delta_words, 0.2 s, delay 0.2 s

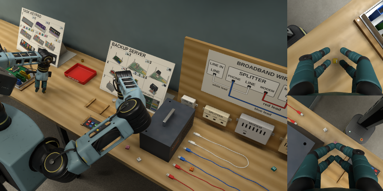R -84 922 787, 2 93 -37, -100 1 -4, 0, tips 19 -6 130, 19 7 130, -19 5 130, -19 -8 131. L -618 1031 1160, -35 93 -12, -33 0 94, 23, tips 19 20 131, 19 -20 131, -19 -19 131, -19 19 131. Base. Camera 1872, 0 69 73, 100 0 0

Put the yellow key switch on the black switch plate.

R right 0 open 1t500501500i500497499m500497498r500503498 L right 1 down 17 away 1 tipaway 0 open 1m500500500r500500500 B500500500
